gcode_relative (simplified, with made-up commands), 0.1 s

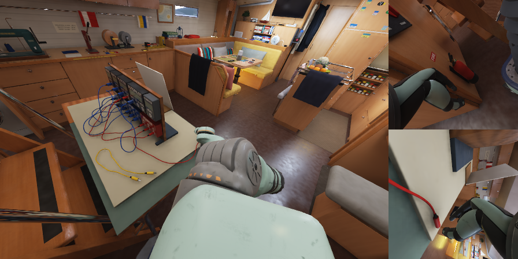R 135 -645 873, -33 -58 -74, 86 -51 1, 10, tips 13 23 104, 13 56 105, 6 36 63. L 130 338 538, 0 0 -100, -99 17 0, 13, tips 13 -21 105, 13 -57 105, 5 -37 62. Base. Head -72 40. Camera 60 -81 1415, 17 -73 -66, -95 -30 8

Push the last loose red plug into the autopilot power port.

T1 G91 G1 X-0.6 Y-0.4 Z-5.4 A-0.5 B-0.2 C0.0 S10.4
